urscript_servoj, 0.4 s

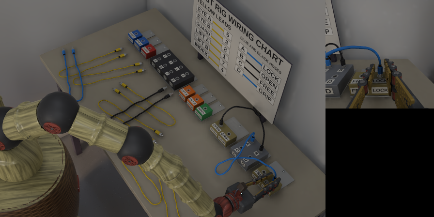R joints 20 58 48 43 129 62 22, 890 -118 71, 91 39 -12, 40 -92 3, 25. Torso joints 311. Base. Camera 354 -866 1502, 11 62 -78, 99 -17 1
servoj([0.3569, 1.0043, 0.8386, 0.7532, 2.2511, 1.0746, 0.3829])
rq_move(207)
set_torso([0.311])
set_base([0.000, 0.000, 0.0000])

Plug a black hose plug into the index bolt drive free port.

servoj([0.3792, 0.9535, 0.8724, 0.7972, 2.2382, 1.1001, 0.3677])
set_base([0.000, 0.000, 0.0001])
